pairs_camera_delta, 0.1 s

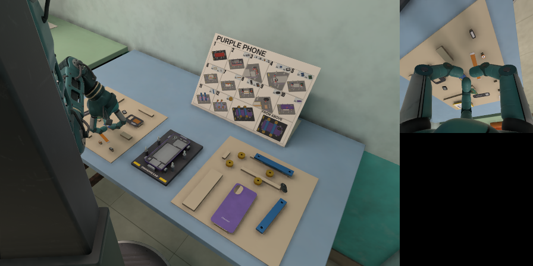R -318 -18 971, -8 65 76, -99 -12 -1, 14, tips 0 -16 136, 13 8 137, -13 8 137. Base. Camera 719, 6 -73 -68

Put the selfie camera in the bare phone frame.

position x=-17 y=+17 z=-15 rotation rx=-4.1 ry=-10.1 rz=-12.3 grip=-1 thumb thumb_x=+0 thumb_y=+0 thumb_z=+0 index index_x=+0 index_y=+0 index_z=-1 middle middle_x=+0 middle_y=+0 middle_z=-1 | base forward=+0 left=+0 turn_left=+0.0
